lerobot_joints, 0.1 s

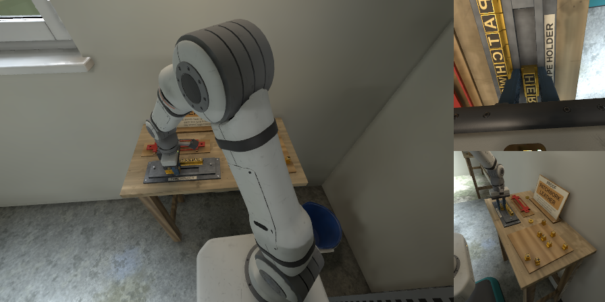R joints -38 24 115 0 41 -49, 429 288 833, 1 0 -100, -100 4 -1, 24. Torso joints 391. Camera 1 141 1419, 64 -7 -76, -11 -99 0
{"j1.pos": -38.1, "j2.pos": 23.9, "j3.pos": 115.3, "j4.pos": -0.4, "j5.pos": 40.6, "j6.pos": -49.3, "grip.pos": 22, "t1.pos": 391.4}

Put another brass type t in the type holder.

{"j1.pos": -37.0, "j2.pos": 21.5, "j3.pos": 114.6, "j4.pos": -0.2, "j5.pos": 43.5, "j6.pos": -48.1, "grip.pos": 22, "t1.pos": 391.4}
